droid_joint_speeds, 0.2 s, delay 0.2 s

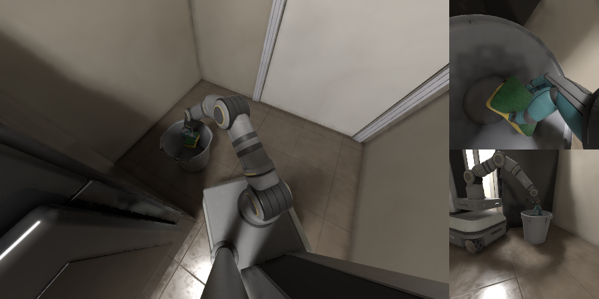R joints -9 59 16 80 2 26 -46, 525 210 233, -12 -24 -96, 49 83 -27, 40, tips 13 10 105, 17 62 106, 3 64 106. Torso joints 14. Camera 4 142 968, 47 -12 -87, -25 -97 0

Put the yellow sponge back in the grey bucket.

[-0.22, 0.74, -0.17, -0.64, 0.05, -0.17, 0.26, 0.69, 0.000, 0.000, 0.000, 0.000, 0.000, 0.000, 0.000, 0.000, 0.000, 0.000]
